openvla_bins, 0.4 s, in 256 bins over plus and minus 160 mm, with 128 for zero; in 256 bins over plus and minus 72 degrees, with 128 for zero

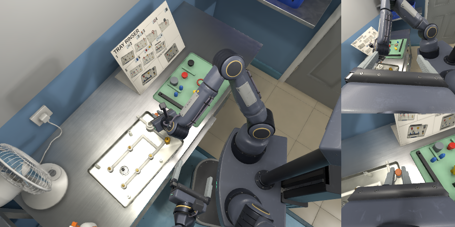R -67 4 1166, -43 -27 86, 82 -52 24, 18. L 81 200 831, 27 -69 67, 85 50 18, 110. Camera 1217, 2 -40 -92

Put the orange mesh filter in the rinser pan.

105 145 129 128 124 120 1 128 128 128 128 128 128 255
